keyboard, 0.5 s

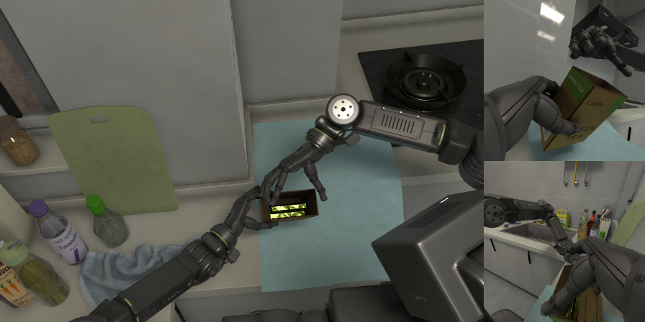R 38 730 499, -7 75 -66, -97 -20 -11, 81, tips 13 -19 99, 17 89 104, 3 94 103, -11 105 94, -24 92 83. L -12 821 541, 88 38 28, 4 53 -85, 52, tips 13 -7 105, 17 -72 105, 3 -71 105, -11 -71 102, -23 -70 91. Camera 946, -8 76 64, 100 10 0

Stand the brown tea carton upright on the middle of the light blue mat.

R> d101 r16 w1 i6 e12 l5 thumb -1 2 1 ring 0 -7 5 L> d22 r2 w25 k6 e1 l2 x15
